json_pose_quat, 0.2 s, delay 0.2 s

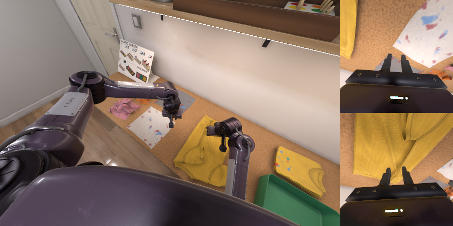R 470 -144 96, 27 10 -96, -20 98 4, 31. L 526 105 94, 28 1 -96, -11 99 -2, 26. Base. Camera 126 20 712, 57 15 -81, 26 -97 0
{"right": {"position": [0.470, -0.144, 0.096], "rotation": [0.143, -0.097, 0.984, 0.035], "gripper": 0.031}, "left": {"position": [0.526, 0.105, 0.094], "rotation": [0.141, -0.054, 0.988, -0.002], "gripper": 0.026}, "base": [0.000, 0.000, 0.000]}

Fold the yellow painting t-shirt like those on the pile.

{"right": {"position": [0.428, -0.095, 0.079], "rotation": [0.149, -0.174, 0.973, 0.032], "gripper": 0.035}, "left": {"position": [0.610, 0.116, 0.079], "rotation": [0.153, -0.163, 0.974, 0.025], "gripper": 0.030}}
